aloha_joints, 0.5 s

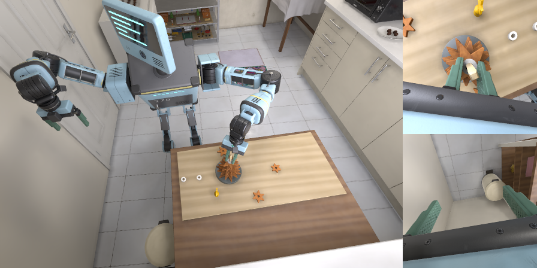R joints 28 126 28 101 131 -102 25, 392 -407 1152, 0 0 -100, 0 100 0, 110. L joints 137 58 -103 108 -87 66 14, 557 259 915, 29 -22 -93, -59 -81 1, 24. Torso joints 341. Base. Camera 973 90 1769, -57 5 -82, 16 99 -5
[2.389, 1.007, -1.803, 1.883, -1.522, 1.153, 0.242, 0.22, 0.493, 2.199, 0.482, 1.758, 2.279, -1.779, 0.442, 1.00, 0.341, 0.000, 0.000, 0.000]

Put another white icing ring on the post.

[2.386, 1.008, -1.804, 1.884, -1.526, 1.150, 0.243, 0.32, 0.492, 2.200, 0.482, 1.758, 2.279, -1.779, 0.442, 1.00, 0.341, 0.000, 0.000, 0.000]
